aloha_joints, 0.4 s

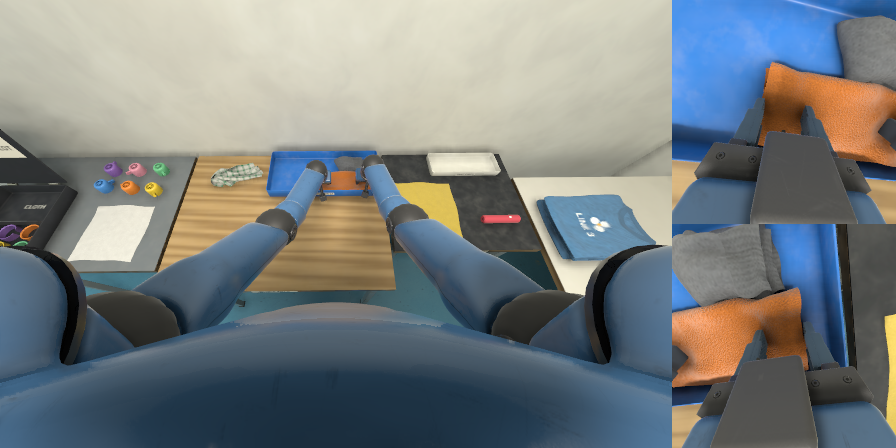R joints -9 41 33 -4 -50 10, 727 -130 809, 41 1 -91, 1 -100 0, 54. L joints -15 40 33 -9 -46 21, 724 65 810, 48 -1 -88, 0 -100 1, 53. Torso joints 717. Base. Head 0 63. Camera 92 0 1623, 46 0 -89, 0 -100 0
[-0.269, 0.706, 0.583, -0.165, -0.809, 0.359, 0.57, -0.151, 0.723, 0.574, -0.072, -0.880, 0.179, 0.57, 0.717, 0.000, 0.000, 0.000, -0.001, 1.099]

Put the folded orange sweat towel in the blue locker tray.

[-0.261, 0.727, 0.721, -0.097, -1.114, 0.293, 0.57, -0.145, 0.741, 0.706, -0.042, -1.165, 0.150, 0.57, 0.717, 0.000, 0.000, 0.000, -0.004, 1.097]
